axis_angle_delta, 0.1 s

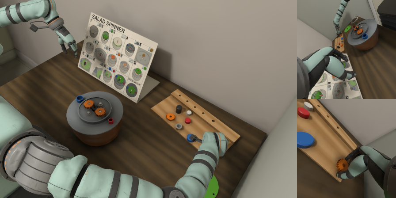R 574 -488 20, 0 0 -100, 99 -17 0, 29, tips 12 10 105, 12 68 106, 6 36 62. L 465 205 226, 0 0 -100, -17 99 0, 24, tips 13 -14 104, 13 -64 105, 6 -36 62. Base. Camera -8 -572 878, 54 40 -74, 62 -78 3

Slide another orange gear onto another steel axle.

right position: 0.0 0.0 0.0; gripper: 2.2; thumb: 0.0 0.5 0.0; index: 0.0 -0.6 0.0; middle: 0.0 0.0 0.0
left position: 0.0 0.0 0.0; gripper: 2.4; thumb: 0.0 0.1 0.0; index: 0.0 -0.1 0.0; middle: 0.0 0.0 0.0
base: 0.0 0.0 0.0
